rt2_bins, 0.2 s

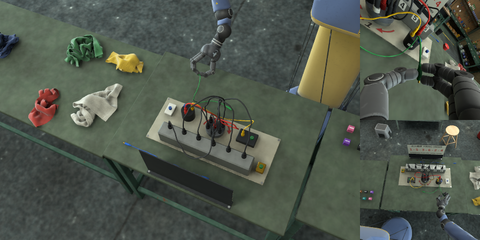R 543 -611 997, 80 -18 -56, 23 -78 58, 5, tips 0 -15 158, 15 11 159, -15 12 160. Base. Camera 1499 12 2623, -36 -31 -88, -50 86 -9

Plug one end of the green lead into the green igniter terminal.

0 125 141 131 133 121 125 255 128 128 128 128 128 128 128 128 128 128 128 128
